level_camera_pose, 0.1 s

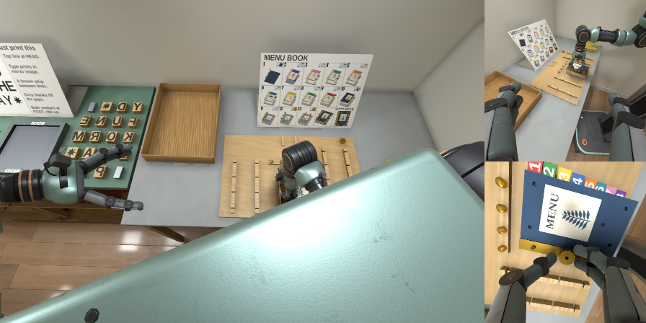R 151 740 263, 1 100 0, 25 -1 -97, 25, tips 0 -21 145, 12 21 146, -12 21 146. L -256 461 190, 81 50 32, 37 0 -93, 126, tips 0 75 145, 12 -74 147, -12 -74 147. Base. Camera 816, 0 90 44, 100 0 0
R538685316501600500525499403025t500500500i500500500m500500500 L436615297581550532537500407126t500500500i500500500m500500500 B500500500

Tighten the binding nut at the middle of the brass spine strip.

R538685316500600500525499403022t500502500i500497500m500497500
